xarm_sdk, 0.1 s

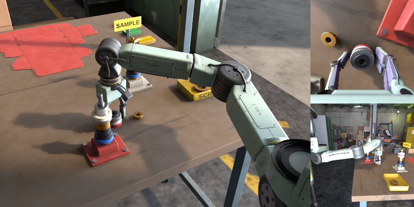R 814 -76 19, 0 0 -100, 10 99 0, 72. Camera 214 524 687, 47 -66 -58, -80 -60 2
arm.set_servo_cartesian([814.3, -75.8, 18.8, -179.8, 0.1, 174.2])
arm.set_gripper_position(507)

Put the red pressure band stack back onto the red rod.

arm.set_servo_cartesian([814.2, -75.9, 18.9, -179.8, 0.1, 174.3])
arm.set_gripper_position(343)
